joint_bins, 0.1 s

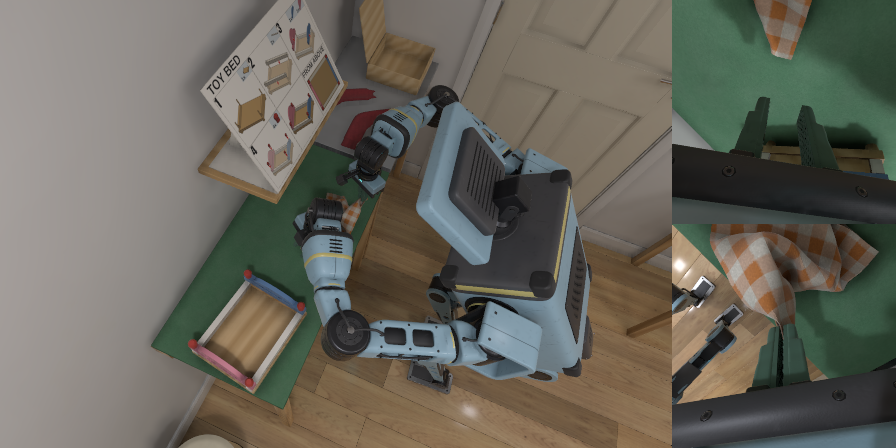R joints 138 25 -89 98 102 -95 12, 510 -83 885, 0 -1 -100, 88 -47 0, 2. L joints 135 29 -91 93 80 -92 -60, 610 152 864, 27 13 -95, -82 55 -16, 28. Torso joints 260. Base. Camera 363 648 1965, 15 -48 -86, -92 -39 6

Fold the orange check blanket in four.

128 128 128 128 128 128 128 2 127 123 127 127 124 128 132 65 128 128 128 128
